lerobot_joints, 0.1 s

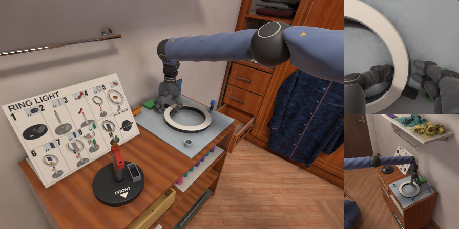R joints 89 11 -132 27 -66 35 83, 1066 -332 34, 1 0 -100, 86 51 1, 46, tips 0 -34 177, 15 34 178, -15 34 179. Torso joints 636. Base. Camera 396 278 617, 60 -58 -56, -66 -75 7
{"j1.pos": 88.5, "j2.pos": 11.3, "j3.pos": -131.7, "j4.pos": 26.7, "j5.pos": -65.6, "j6.pos": 35.3, "j7.pos": 83.2, "grip.pos": 30, "thumb_x.pos": 0.0, "thumb_y.pos": -34.5, "thumb_z.pos": 176.8, "index_x.pos": 15.2, "index_y.pos": 33.7, "index_z.pos": 178.4, "middle_x.pos": -15.2, "middle_y.pos": 33.7, "middle_z.pos": 178.7, "t1.pos": 635.8, "forward.pos": 0.0, "left.pos": 0.0, "turn_left.pos": 0.0}

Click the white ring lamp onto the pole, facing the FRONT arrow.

{"j1.pos": 88.5, "j2.pos": 11.3, "j3.pos": -131.8, "j4.pos": 26.6, "j5.pos": -65.6, "j6.pos": 35.4, "j7.pos": 83.2, "grip.pos": 29, "thumb_x.pos": 0.0, "thumb_y.pos": -32.1, "thumb_z.pos": 176.9, "index_x.pos": 15.2, "index_y.pos": 31.2, "index_z.pos": 178.4, "middle_x.pos": -15.2, "middle_y.pos": 30.7, "middle_z.pos": 178.7, "t1.pos": 635.8, "forward.pos": 0.0, "left.pos": 0.0, "turn_left.pos": 0.0}
